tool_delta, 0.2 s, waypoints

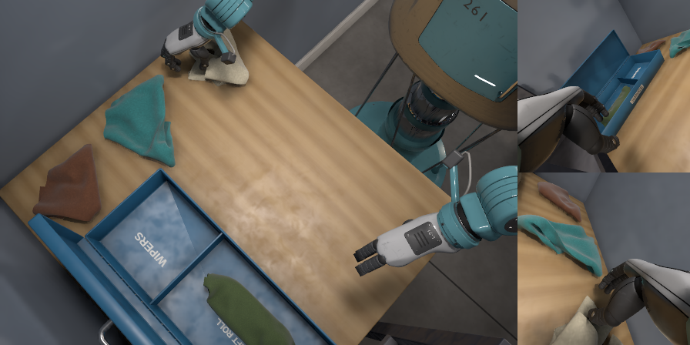R -152 878 525, 2 100 0, -100 2 4, 42, tips 15 18 124, 21 75 125, 4 76 126. L 198 710 83, -13 99 -6, 89 14 44, 41, tips 15 -19 124, 21 -75 126, 4 -75 125. Base. Camera 1773, 1 96 29, 100 -1 0

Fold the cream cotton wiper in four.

R499499511500500500501t500500500i500500500m500499500 L500500500500500500501t500500500i500500500m500500500 B500500500
